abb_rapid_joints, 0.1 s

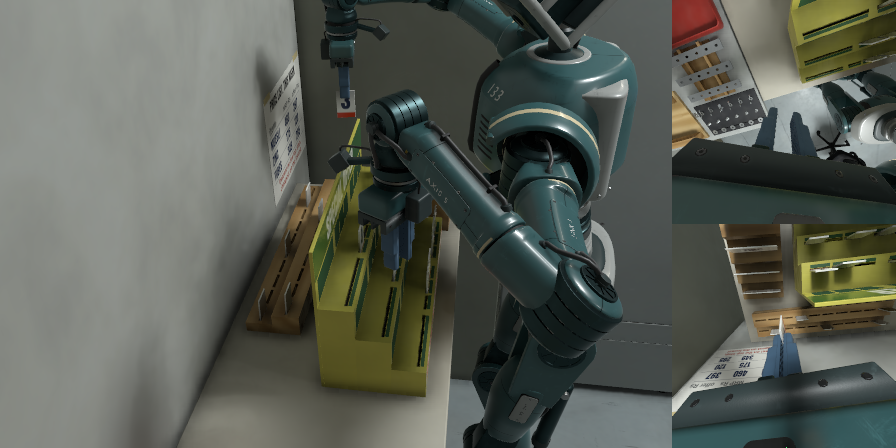R joints 110 43 -92 99 107 -99 45, 451 -185 340, 0 1 -100, -22 98 1, 2. L joints 94 102 -58 135 117 -115 -167, 221 383 350, 0 0 -100, -43 -90 0, 20. Torso joints 489. Base. Camera 68 1135 922, 25 -79 -56, -96 -27 -6
T_ROB_R: MoveAbsJ [110.0,42.9,-92.2,99.4,106.8,-98.5,45.0], vmax, fine, tool0;
T_ROB_R: g_MoveTo 1.7;
T_ROB_L: MoveAbsJ [93.7,102.0,-57.7,134.9,116.6,-115.3,-166.9], vmax, fine, tool0;
T_ROB_L: g_MoveTo 19.7;
Set_torso [489.5];
Set_base [0.0,0.0,0.0];

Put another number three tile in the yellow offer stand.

T_ROB_R: MoveAbsJ [112.5,41.4,-88.2,102.1,111.3,-101.5,33.8], vmax, fine, tool0;
T_ROB_R: g_MoveTo 0.0;
T_ROB_L: MoveAbsJ [93.7,102.1,-57.7,134.9,116.5,-115.2,-166.9], vmax, fine, tool0;
Set_base [-0.2,-0.2,0.0];
